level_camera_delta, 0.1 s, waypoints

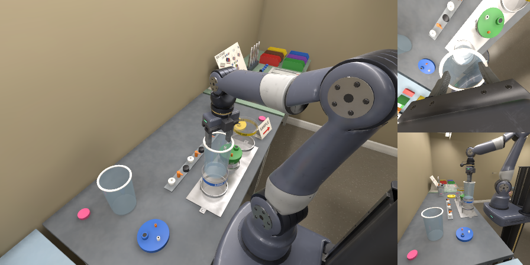R 76 478 540, 0 100 0, 87 0 49, 70. Base. Camera 1636, 1 63 78, 100 -2 0

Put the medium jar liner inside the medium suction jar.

R499580502499501500503 B500500500
